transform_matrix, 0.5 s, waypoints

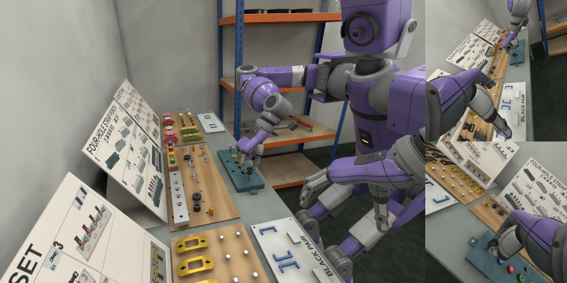R 456 -21 65, 0 0 -100, 98 19 0, 7, tips 15 31 124, 16 61 125, 7 45 63, -10 43 56. L 411 315 186, 0 -1 -100, -59 81 -1, 96, tips 15 12 123, 21 -106 124, 4 -106 125, -13 -107 122. Base. Camera 696 554 478, -18 -88 -45, -98 21 -3
right matrix: -0.186 0.983 -0.003 0.456 0.983 0.186 0.004 -0.021 0.005 -0.002 -1.000 0.065; gripper: 0.007; thumb: 0.015 0.031 0.124; index: 0.016 0.061 0.125; middle: 0.007 0.045 0.063; ring: -0.010 0.043 0.056
left matrix: -0.808 -0.590 0.003 0.411 -0.590 0.808 -0.007 0.315 0.001 -0.007 -1.000 0.186; gripper: 0.096; thumb: 0.015 0.012 0.123; index: 0.021 -0.106 0.124; middle: 0.004 -0.106 0.125; ring: -0.013 -0.107 0.122
base: 0.000 0.000 0.000

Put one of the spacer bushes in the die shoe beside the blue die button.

right matrix: -0.186 0.983 -0.002 0.456 0.983 0.186 0.004 -0.021 0.004 -0.001 -1.000 0.052; gripper: 0.000; thumb: 0.017 0.042 0.121; index: 0.017 0.051 0.122; ring: -0.010 0.042 0.056
left matrix: -0.808 -0.590 0.003 0.411 -0.590 0.808 -0.006 0.315 0.001 -0.007 -1.000 0.186
